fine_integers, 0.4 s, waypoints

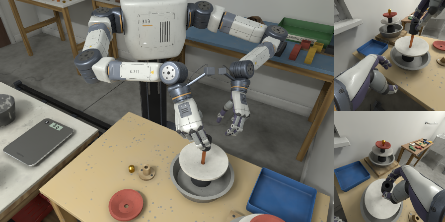R 720 53 210, 10 42 -90, 98 -21 1, 28, tips 14 24 124, 23 68 125, 6 66 125, -10 43 56, -22 42 51. L 579 182 116, 8 -49 -87, -98 -18 1, 60, tips 15 -9 125, 24 -84 125, 6 -84 125, -10 -40 66, -22 -39 60. Base. Camera 1250 -162 782, -76 14 -63, 18 98 0
72016,5263,21048,-21989,-17717,-5101,2780,1355,2438,12388,2329,6788,12501,617,6648,12545,-1030,4299,5620,-2189,4156,5061,57879,18157,11606,21108,-17611,5540,5990,1476,-948,12457,2410,-8447,12539,646,-8428,12513,-1006,-4026,6573,-2150,-3926,5962,0,0,0

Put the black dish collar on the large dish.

72031,5280,18883,-21986,-17713,-5108,1328,1471,4025,11997,2234,6094,12341,565,5928,12224,-1066,4244,5602,-2116,4075,5103,57869,18178,11590,21108,-17611,5544,5986,1483,-1019,12451,2412,-8428,12539,642,-8434,12509,-1008,-4026,6575,-2127,-3928,5975,-5,-10,1
